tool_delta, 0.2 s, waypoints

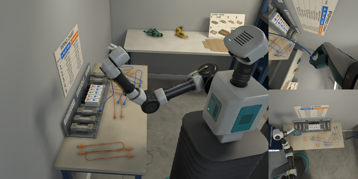R -70 540 978, 41 48 77, -88 0 47, 0, tips 16 39 124, 15 61 125, 7 45 63, -10 42 56, -22 41 51. Base. Camera 1864, 1 61 79, 100 -2 0

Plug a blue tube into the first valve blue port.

R457513469499500500500t503524489i505476490r500500500l501499501 B500500500
